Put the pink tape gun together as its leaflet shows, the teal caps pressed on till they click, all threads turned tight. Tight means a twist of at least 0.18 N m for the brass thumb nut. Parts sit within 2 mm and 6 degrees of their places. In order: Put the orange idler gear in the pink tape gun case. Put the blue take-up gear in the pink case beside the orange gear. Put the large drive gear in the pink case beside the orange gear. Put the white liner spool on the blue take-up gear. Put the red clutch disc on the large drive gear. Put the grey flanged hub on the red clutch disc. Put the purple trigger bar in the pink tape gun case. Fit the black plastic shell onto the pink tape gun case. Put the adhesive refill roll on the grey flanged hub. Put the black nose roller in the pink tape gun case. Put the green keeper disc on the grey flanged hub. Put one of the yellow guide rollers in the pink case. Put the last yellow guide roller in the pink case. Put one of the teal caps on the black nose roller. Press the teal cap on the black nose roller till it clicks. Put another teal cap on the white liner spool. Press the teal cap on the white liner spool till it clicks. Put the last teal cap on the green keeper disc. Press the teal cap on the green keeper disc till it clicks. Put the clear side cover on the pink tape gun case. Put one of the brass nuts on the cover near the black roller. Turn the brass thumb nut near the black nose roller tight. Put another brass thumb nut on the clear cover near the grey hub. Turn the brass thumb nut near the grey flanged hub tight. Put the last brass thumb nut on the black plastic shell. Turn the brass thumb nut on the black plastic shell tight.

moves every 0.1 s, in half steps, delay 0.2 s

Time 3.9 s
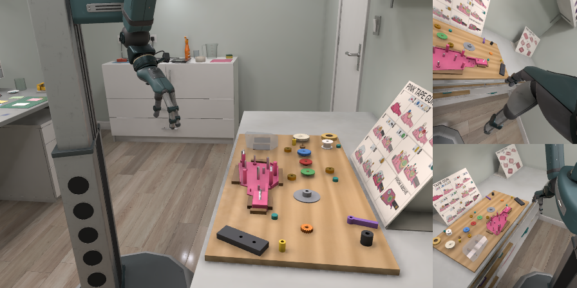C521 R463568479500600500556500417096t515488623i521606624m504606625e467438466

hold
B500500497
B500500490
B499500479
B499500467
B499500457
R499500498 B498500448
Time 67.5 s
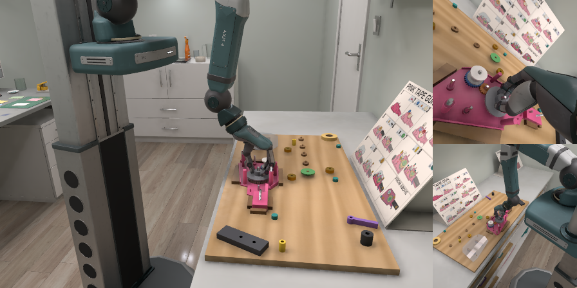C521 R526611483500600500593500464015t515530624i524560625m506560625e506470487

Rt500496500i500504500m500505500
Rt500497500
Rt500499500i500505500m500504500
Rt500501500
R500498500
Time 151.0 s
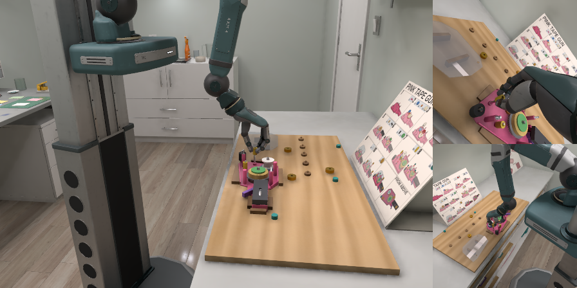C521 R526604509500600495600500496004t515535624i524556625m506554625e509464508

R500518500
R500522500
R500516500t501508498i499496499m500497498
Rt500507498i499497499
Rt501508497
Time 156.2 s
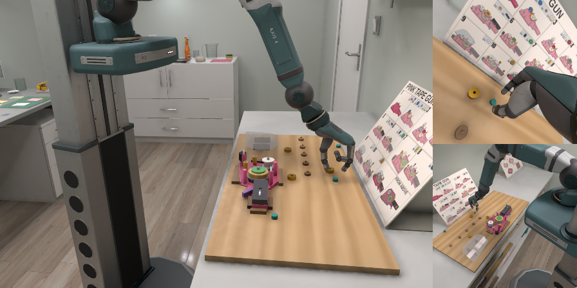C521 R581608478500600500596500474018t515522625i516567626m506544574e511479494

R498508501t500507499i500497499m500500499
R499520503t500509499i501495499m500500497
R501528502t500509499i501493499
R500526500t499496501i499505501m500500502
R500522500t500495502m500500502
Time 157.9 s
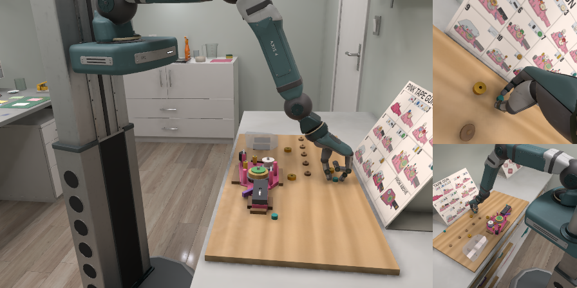C521 R581616479500600500596500474006t515533625i515564626m506543574e512486494

Rt500502499i500498499
Rt500506498i501495498m500500499
Rt500509496i501491496m500500497
R498498501
R493480503t501510497i501492498m500500497
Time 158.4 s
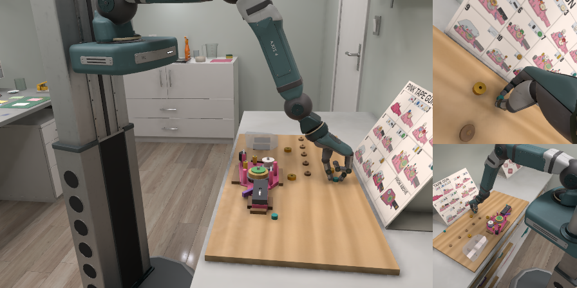C521 R581616479500600500596500474003t515534625i516561626m506544574e512486494

R481462511500500500500t501507498i501495499m500500497
R454458529500498500500t501505499i501496499m500500497
R426466544500496500500m500500497
R411476551500494500500i501494499
R406482554500494500500t501506498
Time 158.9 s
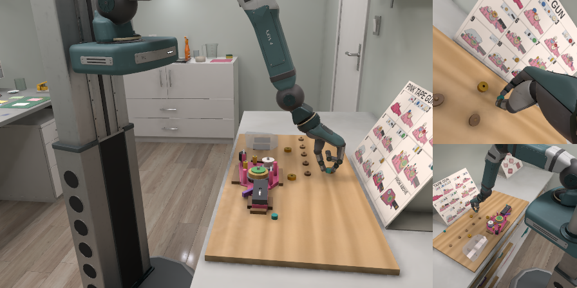C521 R574609483500600500597500475003t515535624i516561626m506544569e511478495

R406484554501494502500t501507498i501493498m500500499
R407484555501492502500t501508498i501492498m500500498
R407484555500492500500t501509498i501491497m500500497
R405484556500492500500
R407484555501490502500m500501498
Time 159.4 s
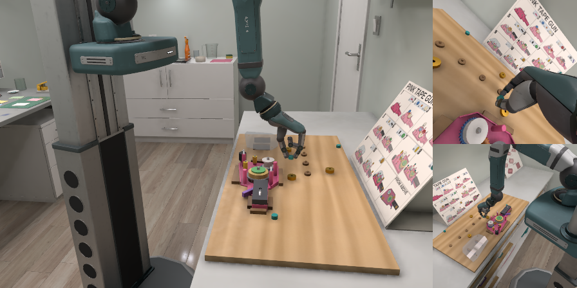C521 R549604497501600500598499481002t515535625i516561626m506544566e508465500

R407486555501490502500t501509497m500501498
R407486555501488502500
R412494553501488502500
R435512540500490500500
R459526526500494500500
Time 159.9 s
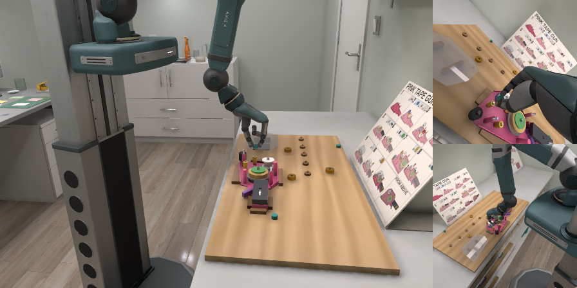C521 R524600511500600500600500490003t515535625i516561626m506545563e508460508

R484520512t501506498i500494498
Rt501505499i500496499m500499502
Rm500499503
Rm500499504
R501500502500498500500
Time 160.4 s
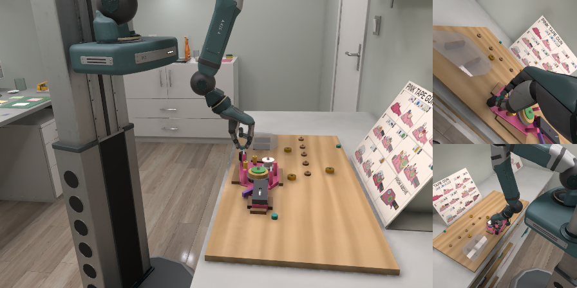C521 R516603515501600500600499494003t516535625i515561626m507544564e510465512

R499500503496494502500
R499502503494490501500
R500502504493488499500
R500504504493488499500
R501506502
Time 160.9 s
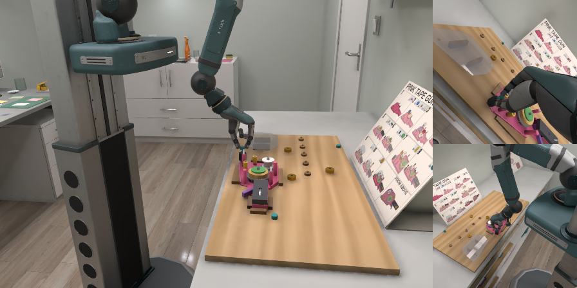C521 R516603516500600497600500499002t516535625i515562626m507544567e510465512

R501508502
R500510500
R500510500
R500506500
hold
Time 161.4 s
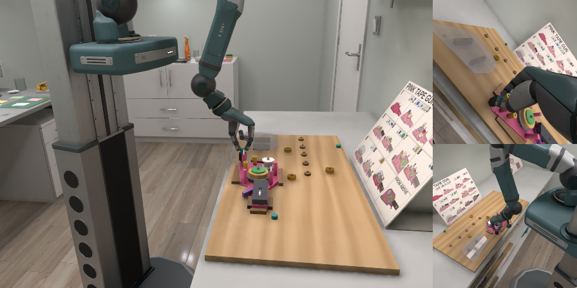C521 R517606516501600495600499503002t516535625i515562626m507544567e511467513

hold
Rt500503499i500496499m500500501
Rt500501500i500499500m500500501
Rt500499500i500501500m500500499
Rt500497500i499504500m500500499
Rt501494500i500505500m500500499
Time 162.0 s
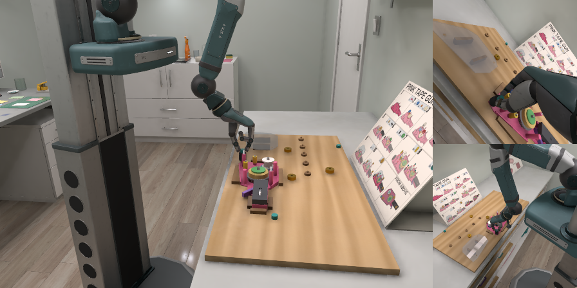C521 R517606516501600495600499503003t515535625i515562626m507544568e511468513

Rt500492499i500506499m500500502
Rt500495500i500502500
hold
Rm500500502
R499492498503504501500m500500502
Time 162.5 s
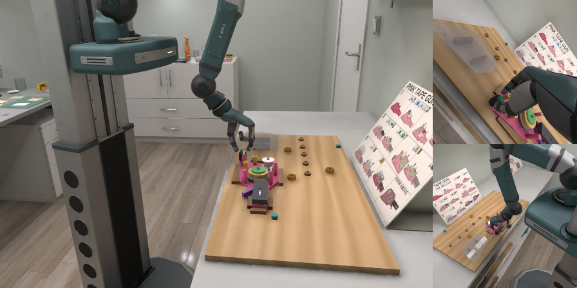C521 R517606516501600495600499503013t515527624i515568625m507544568e511468513

R501486497505508502500
R502486495507512501500i500499499m500500502
R504490494509512500500m500500502
R503496496506508499500
Rm499500502
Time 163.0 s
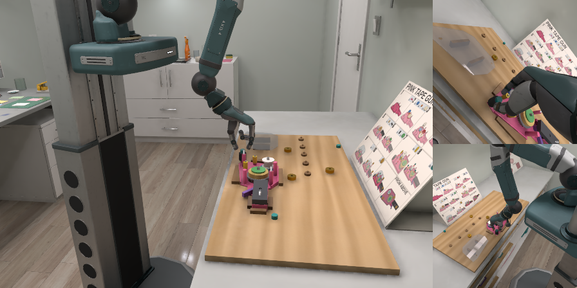C521 R517604516500600498600500498013t515527625i515567626m507543570e510466513

R500500500500500500500m499500502
Rm500500502
Rt500507499i500496500
hold
hold
Rt499504500i500496500
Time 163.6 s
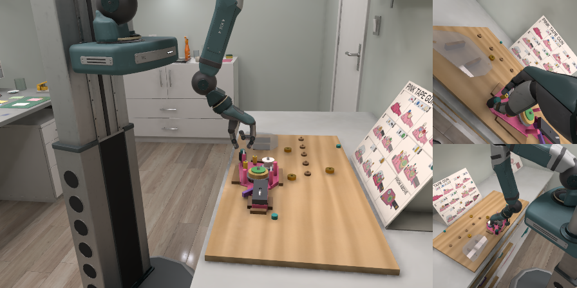C521 R517603515500600500600500494012t515528625i515566625m506543574e510465512

Ri500496500
Rt500503500
Rt500504500i500496500
Rt500504500i500496500
Rt500504500i500496500
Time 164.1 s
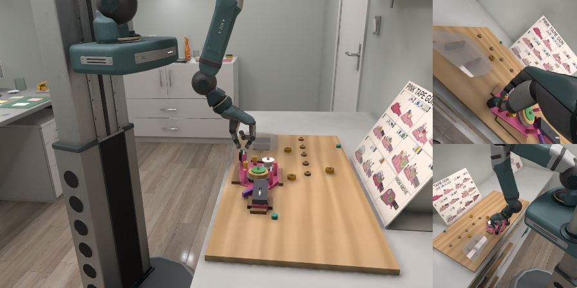C521 R517603515500600500600500494001t515535624i516560625m507543574e510465512

Rt500504500i500495500
Rt500504500i500495500
Ri501495500
R500502500t500503499i500496499
R499510498t501508497i502492497m500500498
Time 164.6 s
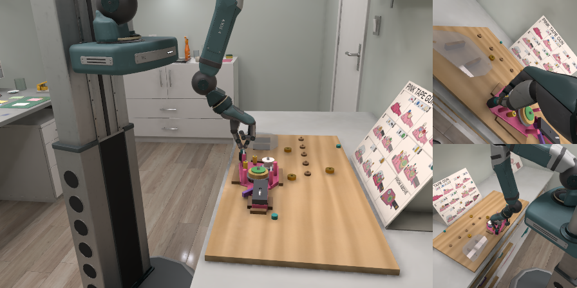C521 R517603515500600500600500494000t515541624i516554626m507543574e510465512

R501518497t501507498i501494498m500500497
R502522499t501505499i501496499m500500497
R500528500t501509497i501492497m500500497
R499528498t501513496i502490496m500500497
Rm500500497
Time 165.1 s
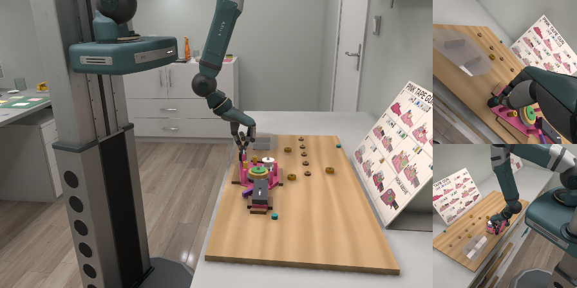C521 R517605515500600500600500494000t515541625i517552625m507543571e511467512

R500528500m500500497
Rm500500497
hold
Rm500500497
R500526500t501511496i501490496
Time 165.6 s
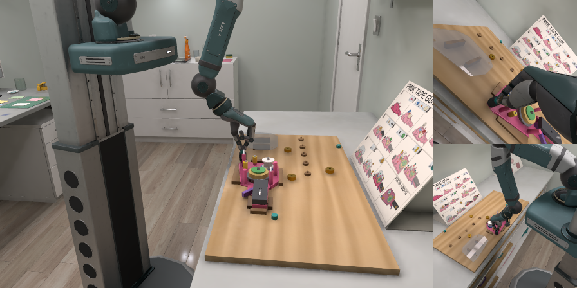C521 R517605515501600500600499494000t515542625i517552625m507543567e511467512

R500520500t500505498i500496498m500500501
R500510500t500494500i499506500m500500506
R500502500t500487500i498513500m500500509
R500496500t500486500i498514500
R499494498t500485500i498513500m499500505
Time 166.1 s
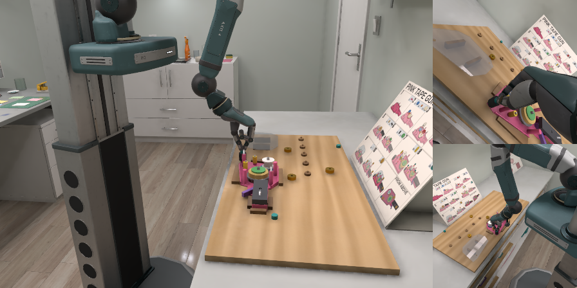C521 R517605515500600500600500494000t515541624i517553625m507543566e510467512

R499496498t500493500i499504500
R498504501t500499500
R498510501
R498512501i500499500
R500512500t500501500
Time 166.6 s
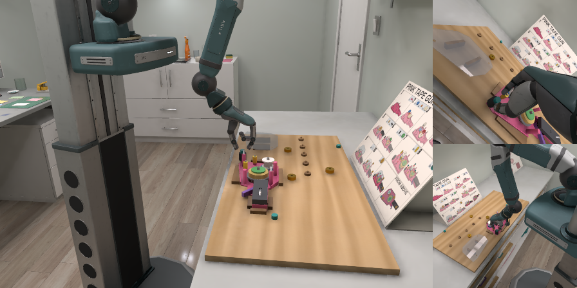C521 R517604515500600500600500494014t515526624i515566625m506543575e510466512

hold
hold
hold
Rt500504500i500496500
hold
Rt500504500i500496500
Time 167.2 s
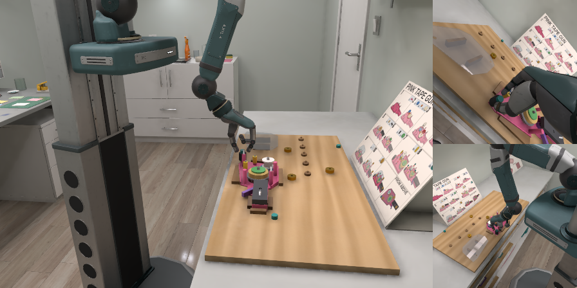C521 R517606515500600500600500494012t515528624i515566625m506543575e511468512

Rt500504500i501495500
Rt500504500
Rt500499500i501495500
Rt500502499i500497499m500500499
Rt500503499m500500497
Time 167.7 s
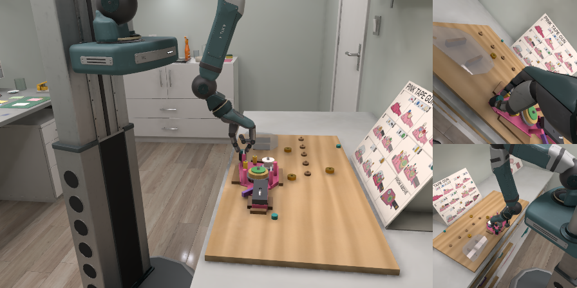C521 R517606515500600500600500494005t515532624i516561626m506543575e511468512

Rt500506499i500496499
R498498501m501500497
R498494501m501500497
Rt501504499m500500497
Ri501495498
hold
